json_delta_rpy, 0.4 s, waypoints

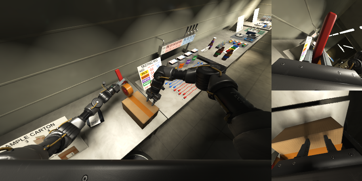R 536 -118 143, -14 16 -98, -74 -67 0, 48. L 693 114 249, 76 -63 17, -59 -54 60, 25. Base. Head 0 50. Camera 124 1 786, 64 0 -76, 0 -100 0

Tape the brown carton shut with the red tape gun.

{"right": {"position": {"x": -0.3, "y": -0.9, "z": -9.2}, "rotation": {"roll": 0.0, "pitch": 0.1, "yaw": 0.1}}, "left": {"position": {"x": -8.3, "y": -9.8, "z": 3.0}, "rotation": {"roll": 2.6, "pitch": -2.7, "yaw": -0.5}, "grip": 0.00}, "head": {"pan": -0.1, "tilt": 0.0}}
